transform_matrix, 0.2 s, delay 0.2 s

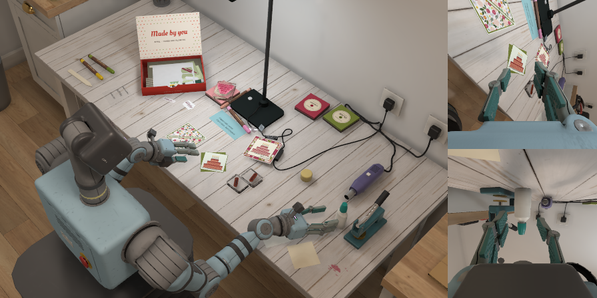R 613 -258 72, 90 -35 -26, 36 93 -4, 57. L 459 212 98, 79 -11 -61, 53 -38 76, 46. Camera -310 -784 1527, 46 49 -75, 73 -69 0
right matrix: -0.253 0.357 0.899 0.613 0.060 0.933 -0.354 -0.258 -0.966 -0.035 -0.258 0.072; gripper: 0.057
left matrix: 0.314 0.532 0.787 0.459 0.918 -0.380 -0.110 0.212 0.241 0.757 -0.608 0.098; gripper: 0.046

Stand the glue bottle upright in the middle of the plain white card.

right matrix: -0.288 0.372 0.882 0.613 0.113 0.928 -0.355 -0.258 -0.951 -0.002 -0.310 0.060; gripper: 0.054
